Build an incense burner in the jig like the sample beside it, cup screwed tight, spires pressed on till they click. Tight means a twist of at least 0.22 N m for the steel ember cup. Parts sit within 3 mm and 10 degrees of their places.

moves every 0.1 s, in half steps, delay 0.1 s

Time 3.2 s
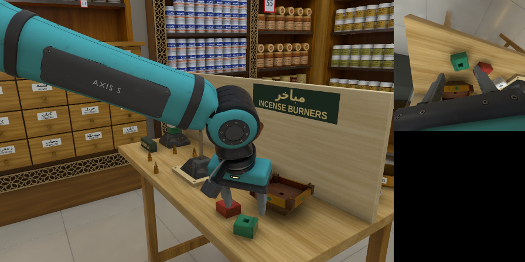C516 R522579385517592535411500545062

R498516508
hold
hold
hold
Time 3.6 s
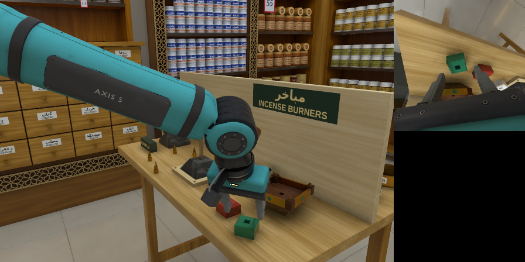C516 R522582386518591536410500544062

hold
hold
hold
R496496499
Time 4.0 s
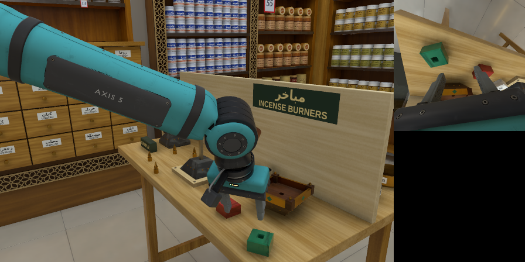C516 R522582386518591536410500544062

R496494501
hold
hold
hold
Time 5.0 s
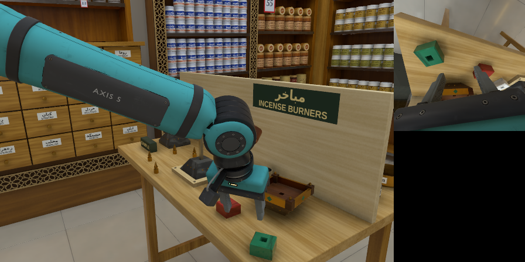C516 R522581386519591536412500548062

R506496487501548498500
R506498487501550498500
R506498485500550500500
R506498485500552500500
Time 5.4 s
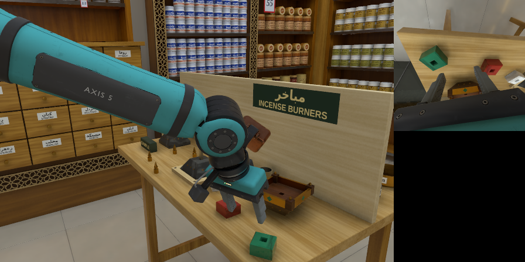C516 R523581384527591530427500568062

R506498485500552500500
R506498485501552498500
R504498485501552498500
R504496485501552498500
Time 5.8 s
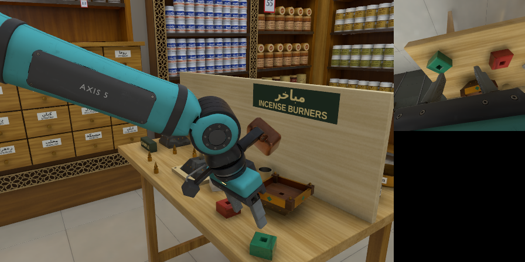C516 R524582382534591521449499586062

R504496485500552500500
R504496485500552500500
R504498485500552500500
R504498485498552499500
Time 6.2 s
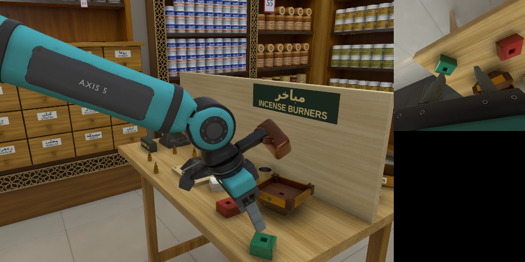C516 R525581379539591511475499597062

R504498485498552499500
R505498483498552499500
R503498482500552500500
R500496484500550500500
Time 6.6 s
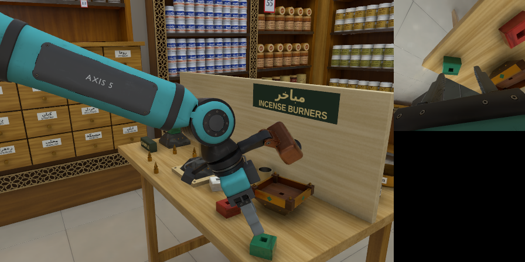C516 R526582377540592499503500600062

R500496485500548500500
R499498487498542499500
R501498490498534499500
R500500492498526499500
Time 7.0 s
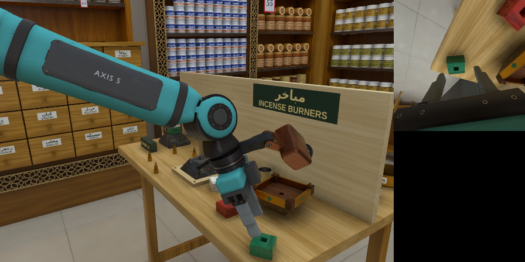C516 R527581375539592489529499596062

R500498494500520500500
R499498496500514500500
R499496496
R499496498500504500500
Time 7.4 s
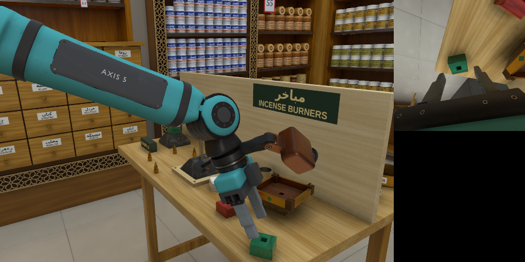C516 R527582373537592484541500591062

hold
hold
hold
R498508499
R501520498
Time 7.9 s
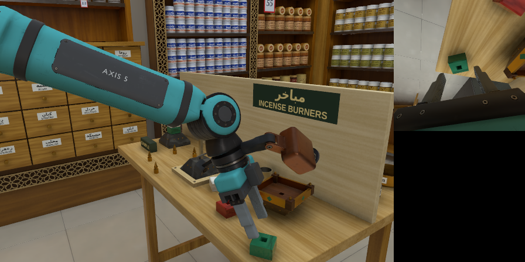C516 R527581373536592483543500590062

R502534499
R505542497499502498500
R503542497
R501536496
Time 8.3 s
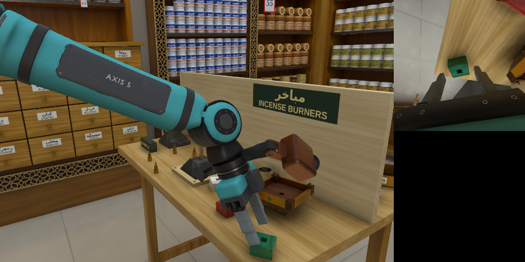C516 R528586373537591483543500590062

R501526498500500500500
R501516498
R500508500
hold
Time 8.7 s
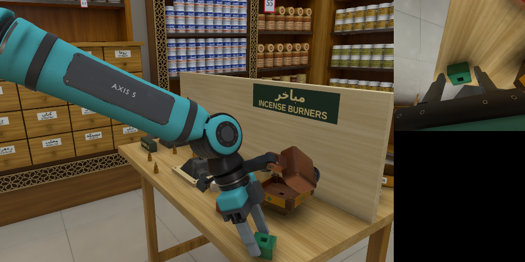C516 R528591373537591482544500590062

hold
R498498499500500500460
R498498499500500500460
R498498499500500500460
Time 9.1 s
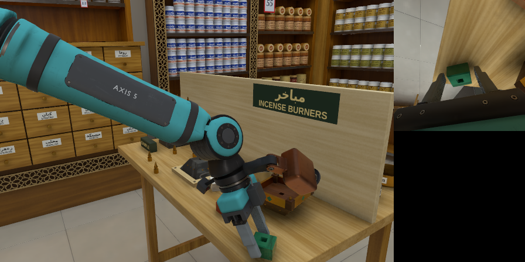C516 R528592373537591482543500590054

R498498499501500498490
R498490499500500500490
R498476499500500500490
R498462499
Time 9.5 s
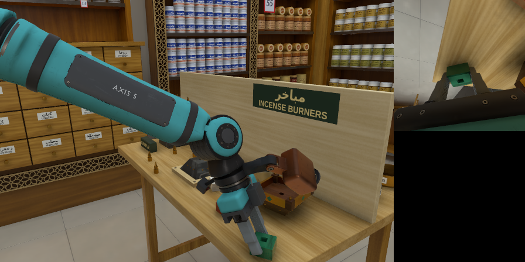C516 R528592373537591482543500590043

R498452499
R498454499
R498462499
R498476499
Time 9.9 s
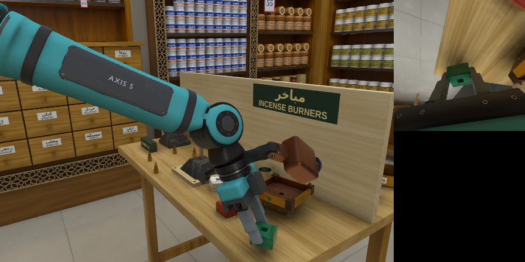C516 R528585373537591482543500590043

hold
R498492499
hold
hold
R497486505501494498500
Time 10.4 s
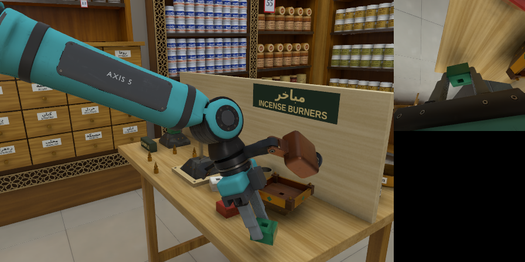C516 R528583372537591482544500590043

R494474515501488498500
R486460546500478500500
R475450578498472499500
R465444609498466499500
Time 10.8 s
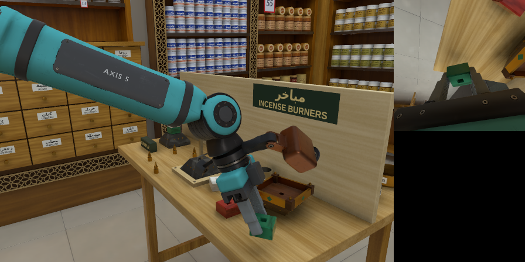C516 R528581375538591484539500592043

R461444626498464499500
R459442634500464500500
R457442638500464500500
R455444639500462500500
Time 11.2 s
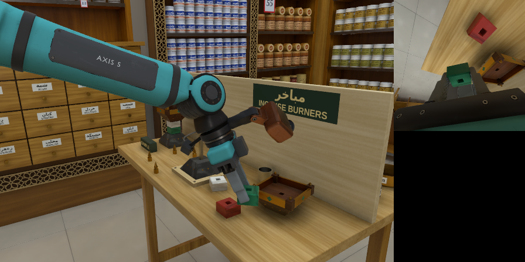C516 R523572393540591490521501598043

R455442641500462500500
R455444641502464501500
R455444641502464501500
R455446641502464501500
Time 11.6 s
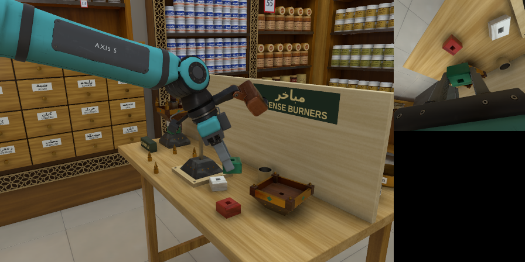C516 R516564415542591498501502600043

R455444641500464500500
R454444643500464500500
R452446642502462501500
R451450640502462501500
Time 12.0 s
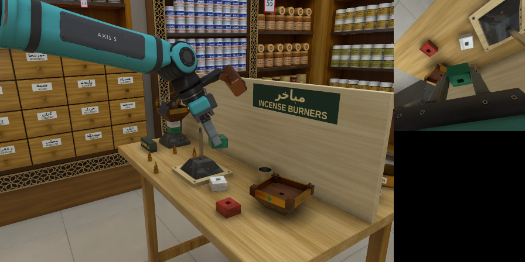C516 R509555437541591505482503598043

R452456634504462501500
R456466619504464501500
R463478600504468501500
R473492571503474503500
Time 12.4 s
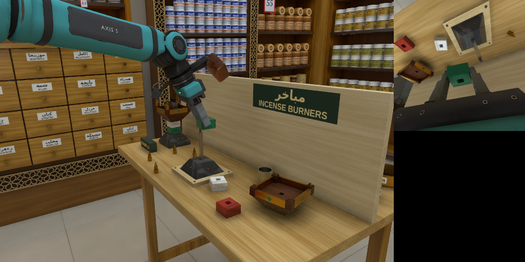C516 R502548458539591514462502593043

R481502547501480502500
R489508526501486502500
R493508513502490501500
R497506505
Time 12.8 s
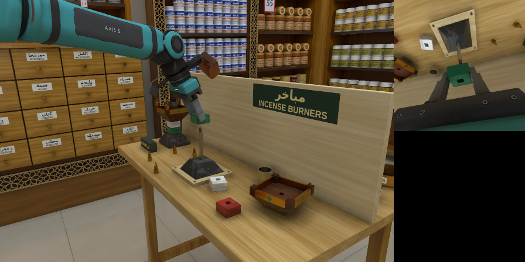C516 R499548468536591520451501587043

hold
hold
hold
hold
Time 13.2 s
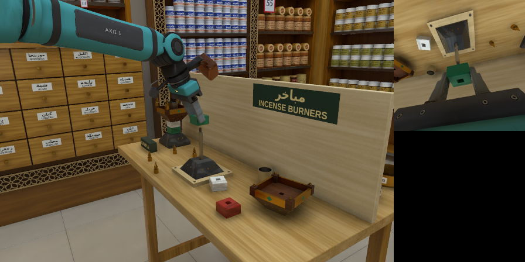C516 R498549469535591521449500586043

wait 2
R501504498
R503512497
R503520497
R502524499
R501528498
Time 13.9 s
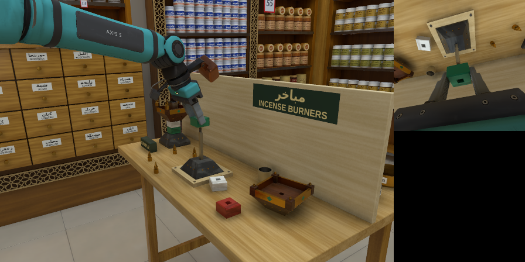C516 R499551469535591521449500586043

R499532498
R499538498
R498546499
R498562499
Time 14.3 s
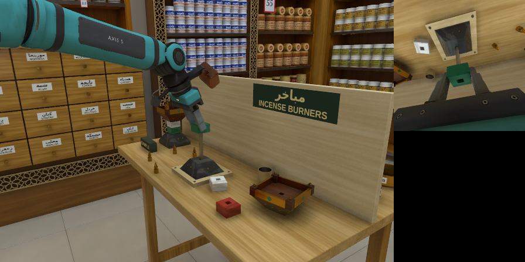C516 R499557468535591521449500586043

R498576499
R499584498
R499580498
R499568498
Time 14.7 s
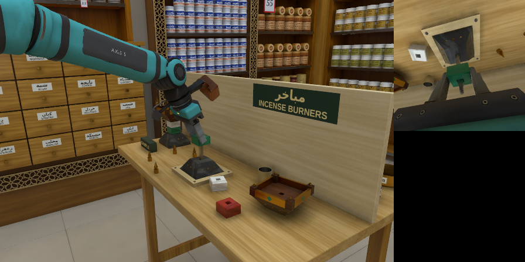C516 R499568469535591521449500586043

R499554498
R499536498
R499524498
hold
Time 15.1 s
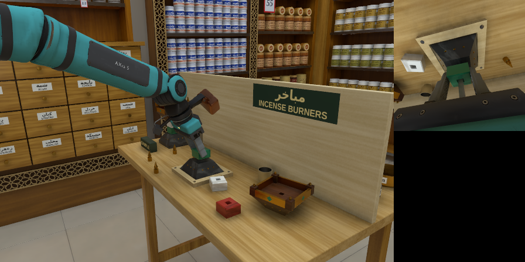C516 R499578469535591521449500586043

hold
hold
R500500500499500502513
hold
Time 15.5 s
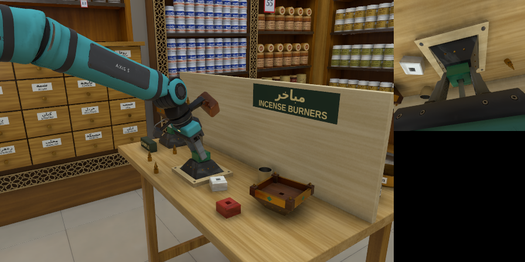C516 R499579468535591521449500586043

hold
R499498498
R497494497
R493484494
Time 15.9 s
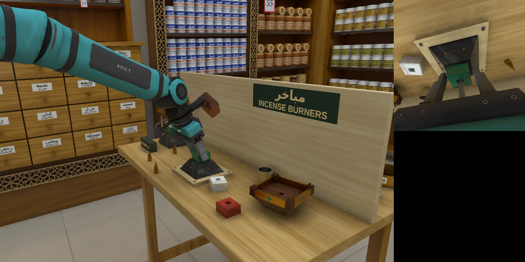C516 R499580469535592521449500586056

R489472493501498498500
R484458490501492498500
R483450487502482499506
R487458488502470501500
